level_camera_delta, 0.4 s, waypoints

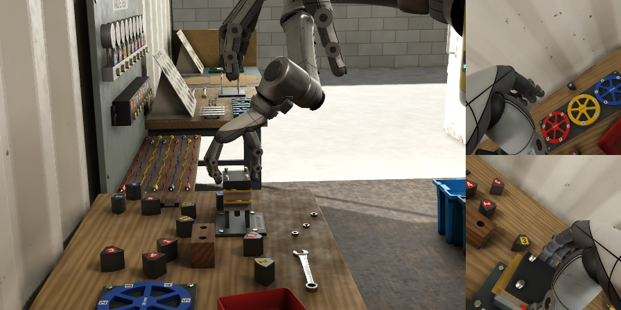R -1 382 1291, 1 100 0, -100 1 -2, 60, tips 12 12 134, 25 88 135, 7 89 135, -11 89 131. L 60 83 730, 0 100 0, 100 0 2, 104, tips 9 10 133, 25 -112 135, 6 -113 135, -11 -113 131. Base. Camera 1349, 0 25 97, 100 2 0

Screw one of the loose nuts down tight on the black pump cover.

R500500500500500500513t499494500i499507500m499506500r500508500 L500500500 B500500500
